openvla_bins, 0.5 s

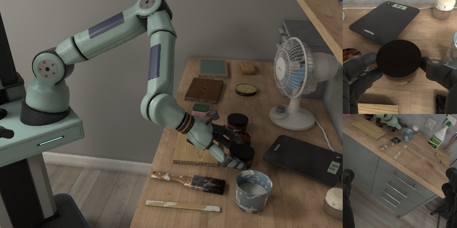R -392 68 729, 88 34 32, 26 22 -94, 152, tips 0 -92 177, 15 90 178, -15 90 178. L 196 121 977, 83 49 27, -3 52 -86, 66, tips 0 44 176, 15 -46 178, -15 -41 178. Camera 670, 0 -86 -52

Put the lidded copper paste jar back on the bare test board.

128 128 128 128 128 128 255 128 128 128 128 128 128 128 128 128 128 142 136 128 127 127 85 128 128 128 128 128 128 128 128 128
